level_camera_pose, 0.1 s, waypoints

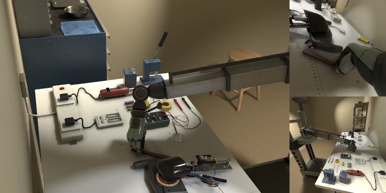R 26 926 995, 16 98 -6, -33 0 -94, 2, tips 15 35 124, 16 59 125, 6 44 64, -10 43 56. Camera 941, 2 55 83, 100 -5 0
R507731499516598494467500406002t500500500i500500500m500500500r500500500

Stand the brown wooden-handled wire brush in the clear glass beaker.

R507731499516598494467500406000t501513496i502488496
